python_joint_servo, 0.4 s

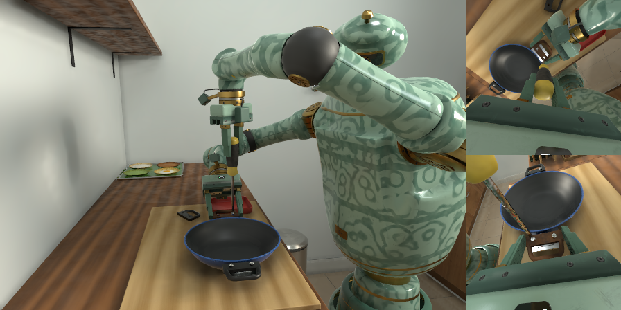R joints 74 54 -75 115 -89 49 -55, 468 -73 70, 5 82 -57, 100 -7 -1, 71. L joints 131 2 -96 84 -94 107 -9, 448 -63 243, -2 -1 -100, -83 -56 2, 29. Torso joints 223. Base. Camera 621 698 384, -22 -96 -19, -97 22 -1
right.servo_j([1.285, 0.939, -1.302, 2.014, -1.550, 0.860, -0.955])
right.gripper.move(0.071)
left.servo_j([2.295, 0.026, -1.668, 1.469, -1.649, 1.861, -0.157])
left.gripper.move(0.029)
torso.move(0.223)
base.move(0.000, 0.000, 0.000)

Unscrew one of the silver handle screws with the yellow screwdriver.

right.servo_j([1.284, 0.939, -1.302, 2.014, -1.548, 0.861, -0.956])
right.gripper.move(0.061)
left.servo_j([2.307, 0.023, -1.691, 1.455, -1.627, 1.845, -1.098])
left.gripper.move(0.000)
base.move(0.000, 0.000, 0.001)
